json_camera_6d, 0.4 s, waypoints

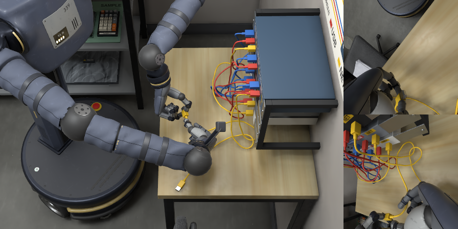R 60 29 1514, -44 -55 71, 69 29 66, 15, tips 15 26 124, 15 68 125, 6 44 74, -10 40 66, -22 39 60. L 44 1 1553, 80 56 23, 57 -56 -61, 4, tips 18 -33 106, 19 -58 108, 7 -45 63, -10 -43 56, -22 -42 51. Camera 1394, -3 -55 -84
{"right": {"position": [0.060, 0.029, 1.514], "rotation": [0.575, -0.778, -0.252, 0.689, 0.295, 0.662], "gripper": 0.015, "thumb": [0.015, 0.026, 0.124], "index": [0.015, 0.068, 0.125], "middle": [0.006, 0.044, 0.074], "ring": [-0.010, 0.040, 0.066], "little": [-0.022, 0.039, 0.060]}, "left": {"position": [0.044, 0.001, 1.553], "rotation": [0.213, -0.615, 0.759, 0.566, -0.556, -0.609], "gripper": 0.004, "thumb": [0.018, -0.033, 0.106], "index": [0.019, -0.058, 0.108], "middle": [0.007, -0.045, 0.063], "ring": [-0.010, -0.043, 0.056], "little": [-0.022, -0.042, 0.051]}}

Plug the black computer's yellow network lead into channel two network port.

{"right": {"position": [0.048, 0.012, 1.532], "rotation": [0.536, -0.805, -0.255, 0.711, 0.269, 0.649], "gripper": 0.015, "thumb": [0.015, 0.028, 0.124], "index": [0.015, 0.066, 0.125], "middle": [0.007, 0.044, 0.075], "ring": [-0.010, 0.040, 0.066], "little": [-0.021, 0.039, 0.059]}, "left": {"position": [0.044, 0.001, 1.553], "rotation": [0.213, -0.615, 0.760, 0.566, -0.556, -0.608], "gripper": 0.000, "thumb": [0.018, -0.039, 0.103], "index": [0.020, -0.051, 0.104], "middle": [0.007, -0.045, 0.063], "ring": [-0.010, -0.042, 0.056], "little": [-0.022, -0.042, 0.051]}}
